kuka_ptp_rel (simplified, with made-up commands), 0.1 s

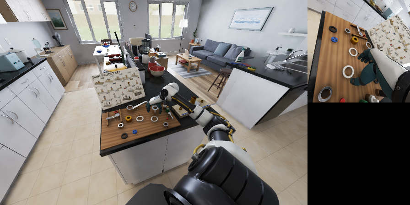R joints 11 59 101 77 -73 -26, 460 -433 99, 0 0 -100, 82 57 0, 71, tips 15 4 124, 21 90 125, 4 89 125, -12 90 121, -27 89 109. Torso joints 419. Base. Head -42 38. Camera 57 -64 624, 58 -52 -63, -67 -74 0

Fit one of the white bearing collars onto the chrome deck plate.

PTP_REL {A1 -0.32, A2 -0.88, A3 -0.58, A4 -0.68, A5 0.30, A6 -0.74}
GRIP(71.0)
